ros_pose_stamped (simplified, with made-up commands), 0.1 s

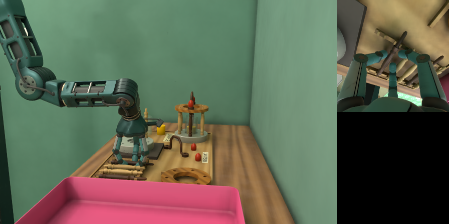R 427 146 32, 0 0 -100, 22 -98 0, 30, tips 0 -24 152, 20 12 153, -20 12 152. Base. Camera 849 -670 387, -34 92 -21, 94 35 1
pose: {position: {x: 0.4265, y: 0.1458, z: 0.0320}, orientation: {x: -0.994, y: -0.108, z: 0.002, w: 0.000}}
gripper: {position: 0.0303}
thumb: {thumb_x: 0.0000, thumb_y: -0.0237, thumb_z: 0.1524}
index: {index_x: 0.0203, index_y: 0.0117, index_z: 0.1525}
middle: {middle_x: -0.0201, middle_y: 0.0116, middle_z: 0.1524}
base: {forward: 0.0000, left: 0.0000, turn_left: 0.000}

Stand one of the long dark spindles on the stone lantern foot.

pose: {position: {x: 0.4262, y: 0.1455, z: 0.0318}, orientation: {x: -0.994, y: -0.108, z: 0.001, w: 0.001}}
gripper: {position: 0.0274}
thumb: {thumb_x: 0.0000, thumb_y: -0.0207, thumb_z: 0.1524}
index: {index_x: 0.0173, index_y: 0.0107, index_z: 0.1525}
middle: {middle_x: -0.0181, middle_y: 0.0106, middle_z: 0.1524}
base: {forward: -0.0002, left: 0.0000, turn_left: 0.000}
